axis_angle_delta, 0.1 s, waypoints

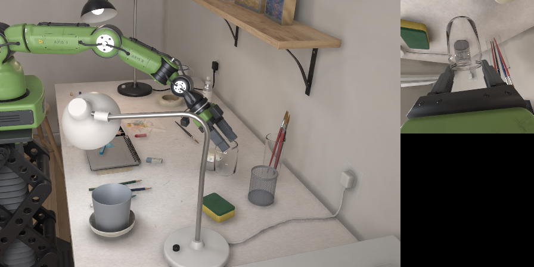R 667 -285 156, 56 -47 -68, 65 76 0, 66. Camera 162 -1396 764, 31 84 -43, 95 -32 6

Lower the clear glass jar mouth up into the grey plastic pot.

position: -2.9 -1.0 1.0; rotation: -0.17 -0.01 -0.99 5.2; gripper: 6.0
